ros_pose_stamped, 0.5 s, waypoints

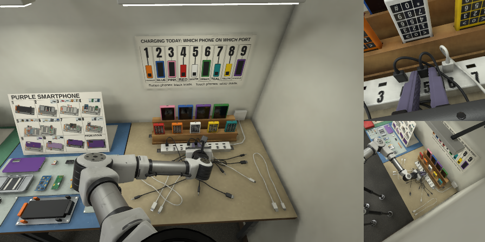R 781 -98 44, 87 -1 -49, -1 -100 1, 15. Base. Head -3 44. Camera 253 -4 724, 72 -3 -69, -5 -100 0
pose: {position: {x: 0.7808, y: -0.0983, z: 0.0436}, orientation: {x: 0.862, y: -0.002, z: 0.507, w: 0.005}}
gripper: {position: 0.0146}
base: {forward: 0.0000, left: 0.0000, turn_left: 0.000}
head: {pan: -0.047, tilt: 0.767}

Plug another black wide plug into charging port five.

pose: {position: {x: 0.7809, y: -0.0983, z: 0.0397}, orientation: {x: 0.864, y: -0.002, z: 0.503, w: 0.005}}
gripper: {position: 0.0286}
base: {forward: -0.0001, left: 0.0000, turn_left: 0.000}
